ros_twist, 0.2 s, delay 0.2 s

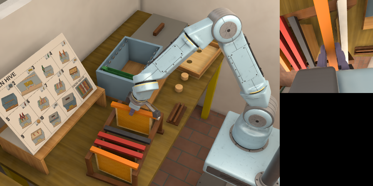R 511 237 191, 29 4 -96, 15 -99 0, 20. Camera 94 917 1125, 34 -61 -72, -87 -49 0

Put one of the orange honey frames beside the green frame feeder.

twist: {linear: {x: 0.008, y: -0.006, z: 0.213}, angular: {x: 0.00, y: 0.00, z: 0.00}}
gripper: {position: 0.014}
